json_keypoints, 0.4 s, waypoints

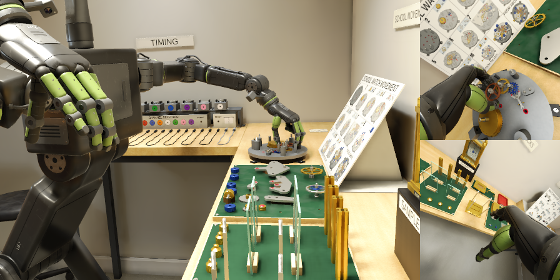R 349 -457 255, 0 0 -100, 100 0 0, 96, tips 15 -12 123, 21 106 124, 4 106 125, -13 107 122, -28 104 102. L 455 456 38, 3 0 -100, -99 14 -3, 41, tips 15 -18 124, 24 -74 125, 6 -74 126, -10 -43 56, -22 -42 51. Base. Camera 683 -835 344, -36 91 -21, 93 35 -5
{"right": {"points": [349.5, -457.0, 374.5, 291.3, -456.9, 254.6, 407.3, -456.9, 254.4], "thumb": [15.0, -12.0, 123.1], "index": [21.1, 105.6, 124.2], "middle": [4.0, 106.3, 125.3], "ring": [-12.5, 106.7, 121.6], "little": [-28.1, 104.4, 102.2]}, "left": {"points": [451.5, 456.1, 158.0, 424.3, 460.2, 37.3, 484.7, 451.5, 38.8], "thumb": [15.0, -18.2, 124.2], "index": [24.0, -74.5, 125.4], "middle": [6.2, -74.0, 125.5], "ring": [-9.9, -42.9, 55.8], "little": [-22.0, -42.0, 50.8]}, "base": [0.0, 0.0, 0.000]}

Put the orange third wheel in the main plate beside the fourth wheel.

{"right": {"points": [349.6, -457.0, 374.6, 291.3, -456.7, 254.7, 407.3, -456.7, 254.5]}, "left": {"points": [451.1, 455.8, 154.1, 431.3, 458.8, 33.6, 477.0, 452.2, 34.7], "thumb": [15.8, -28.0, 122.6], "index": [23.4, -69.5, 124.7], "middle": [6.2, -69.9, 124.5], "ring": [-10.0, -43.1, 55.7], "little": [-21.5, -41.6, 51.1]}, "base": [-0.1, 0.1, 0.000]}
